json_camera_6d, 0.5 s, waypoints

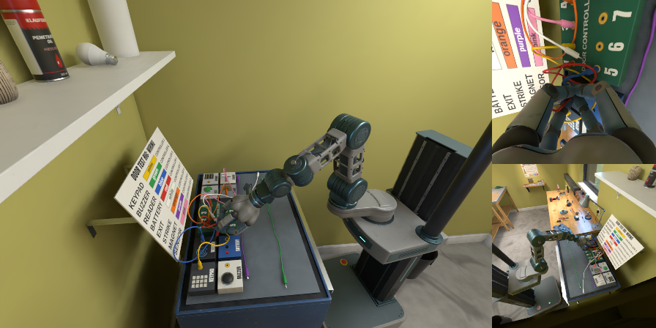R -84 221 795, -71 62 34, 55 79 -28, 2, tips 0 -10 159, 14 0 158, 0 11 158, -14 0 159. Base. Camera 1676, -1 -83 -55
{"arm": {"position": [-0.084, 0.221, 0.795], "rotation": [0.441, 0.003, 0.897, 0.554, 0.786, -0.275], "gripper": 0.002, "thumb": [0.000, -0.010, 0.159], "index": [0.014, 0.000, 0.158], "middle": [0.000, 0.011, 0.158], "ring": [-0.014, 0.000, 0.159]}, "base": [0.000, 0.000, 0.000]}

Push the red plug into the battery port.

{"arm": {"position": [-0.081, 0.213, 0.786], "rotation": [0.492, -0.040, 0.870, 0.603, 0.737, -0.307], "gripper": 0.000, "thumb": [0.000, -0.008, 0.157], "index": [0.003, 0.000, 0.158], "middle": [0.000, 0.010, 0.158], "ring": [-0.007, 0.000, 0.158]}, "base": [0.000, 0.000, 0.000]}
